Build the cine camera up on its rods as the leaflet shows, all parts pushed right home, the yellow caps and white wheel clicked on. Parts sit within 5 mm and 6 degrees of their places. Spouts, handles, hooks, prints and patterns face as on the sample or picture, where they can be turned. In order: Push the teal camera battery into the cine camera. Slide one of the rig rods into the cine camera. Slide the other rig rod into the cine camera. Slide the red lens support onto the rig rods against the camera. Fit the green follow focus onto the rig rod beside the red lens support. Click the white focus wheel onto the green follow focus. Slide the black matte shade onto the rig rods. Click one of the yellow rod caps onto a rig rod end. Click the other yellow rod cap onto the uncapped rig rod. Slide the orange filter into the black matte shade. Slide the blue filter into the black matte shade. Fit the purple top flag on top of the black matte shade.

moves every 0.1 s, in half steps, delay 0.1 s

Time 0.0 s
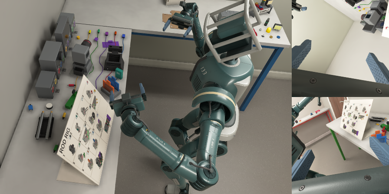C550 R562727545453519414414509550110e624782582 L503714432490525596405528483110e573721345

hold
R500496500 L500496500
R500482500e500482500 L500482500e500482500
R500466500e500464500 L500464500e500464500
R500452500e499452502 L500450500e498456501
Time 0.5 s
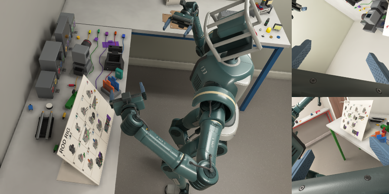C550 R562725545453519414414509550110e623781582 L503711432490525596405527483110e573720345

R500448500e496450507 L500448500e496458501
R500452500e497454505 L500452500e498458501
R500458500e500458500 L500460500e500460500
R500458500e499458498 L500458500e500458500
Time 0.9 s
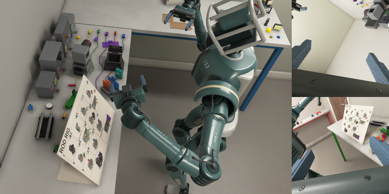C550 R562714545453519414414509549110e623771583 L503701432490526596406528482110e573711345

R500456500e499456498 L500456500e500456500
R500464500e504462493 L500466500e504454499
R500480500e506476490 L500480500e506464498
hold
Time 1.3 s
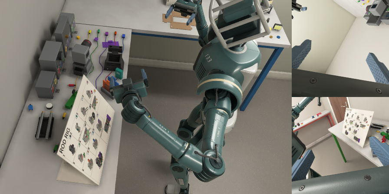C550 R562706545453519414414509550110e623762583 L503693432490525596405527483110e573702345

hold
hold
hold
L500498500
hold
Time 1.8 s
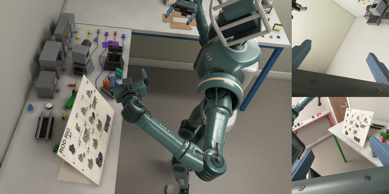C550 R562706545453519414414509550110e624761582 L503693432490525596405528482110e573700345

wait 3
R492506500503506497460
R482516501506514492460
R468530503510524483460
R454540505514534475465
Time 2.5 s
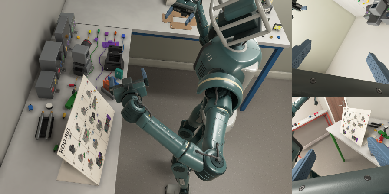C550 R561708545449522417416510553098e624761582 L503692432490525596405527483110e573700345

R441552506515546467500
R434558508516552462500
R432562509513554459500e504448545
R434562508509554458500e482440547
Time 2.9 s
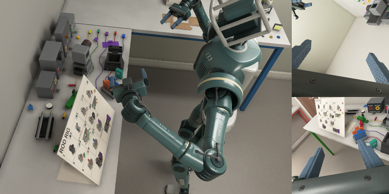C550 R549718547435543437439520577063e629755588 L503692432490525596405527483110e573700345

R436560508505554457500e461438546
R438560509500556456500e438444536
R440560509496556455500e415468514
R440560509492556457500e402492490
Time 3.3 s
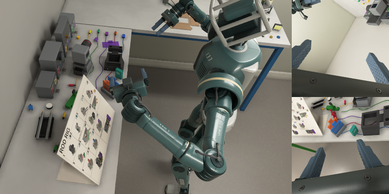C550 R536731548433566466480528594063e622743597 L503692432490525596405527482110e573700345

R441558504488554458500e399506473
R442558502484554459500
R443558497483556461500
R446556494484558467500e429498470
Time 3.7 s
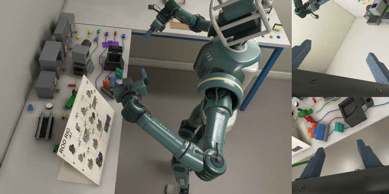C550 R524743549447583484527535590063e602743593 L503692432490525596405527482110e573700345

R449552488489562474500e438486478
R451550483494564479500e439474482
R456550477499566482500e435468477
R457550475501568481500e432464472
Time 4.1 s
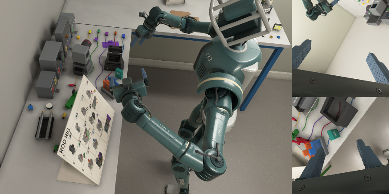C550 R513755547461592497569531566063e588741587 L503692432490525596405527482110e573700345

R461550472501568483500e432464465
R461548472499568484500e432464459
R460548470497568482500e435472448
R462550467495568483500e439480438
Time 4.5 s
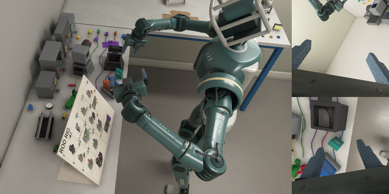C550 R505765542476596515595520525063e573733580 L503692432490525596405527482110e573700345

R462550467491568484500e446490432
R462548467489568484500e452498426
R466542468490562486500
R471538471491552490500
